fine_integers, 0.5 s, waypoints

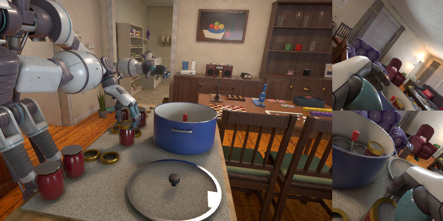R 559 -85 111, 0 1 -100, 89 -45 0, 63, tips 21 15 153, 34 98 154, 9 97 154. L 599 333 263, -2 -97 -25, -98 6 -17, 84, tips 21 -5 153, 33 -111 155, 9 -110 154. Base. Camera 838 -847 442, -13 94 -32, 99 15 4
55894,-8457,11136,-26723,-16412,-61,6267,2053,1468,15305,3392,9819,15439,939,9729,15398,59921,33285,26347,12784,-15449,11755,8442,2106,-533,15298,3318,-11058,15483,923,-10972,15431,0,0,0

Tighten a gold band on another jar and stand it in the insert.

56364,-7531,13146,-26758,-16422,17,4810,2329,4859,14704,3182,8217,15238,918,8176,15065,59947,33233,26330,12792,-15446,11753,8881,2106,-333,15298,3318,-11258,15483,923,-11272,15431,-17,-16,3
